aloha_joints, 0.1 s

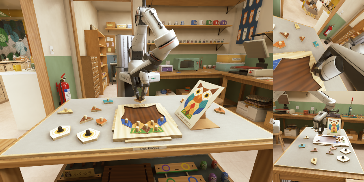R joints 17 44 79 -55 108 116, 551 -247 911, 0 1 -100, -95 -32 0, 1, tips 21 48 176, 23 77 179, 9 63 92, -15 60 81, -31 59 74. Torso joints 545. Base. Camera 1107 -564 1119, -85 45 -27, 48 88 -1
[0.297, 0.761, 1.385, -0.952, 1.880, 2.028, 0.01, 0.021, 0.048, 0.176, 0.023, 0.077, 0.179, 0.009, 0.063, 0.092, -0.015, 0.060, 0.081, -0.031, 0.059, 0.074, 0.545, 0.000, 0.000, 0.000]

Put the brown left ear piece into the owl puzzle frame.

[0.396, 0.825, 1.278, -0.925, 2.000, 2.086, 0.00, 0.022, 0.055, 0.175, 0.024, 0.070, 0.177, 0.009, 0.063, 0.092, -0.015, 0.060, 0.081, -0.030, 0.058, 0.075, 0.545, 0.000, 0.000, 0.000]
